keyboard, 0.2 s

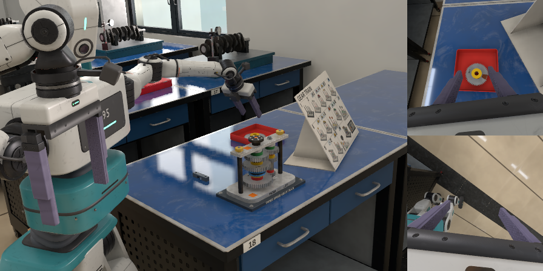R -219 333 675, 0 100 0, -34 0 -94, 128. L 158 601 1889, 36 82 45, 78 0 -63, 68. Base. Camera 731, -2 34 94, 100 6 0

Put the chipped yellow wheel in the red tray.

L> a19 r31 s23 z31
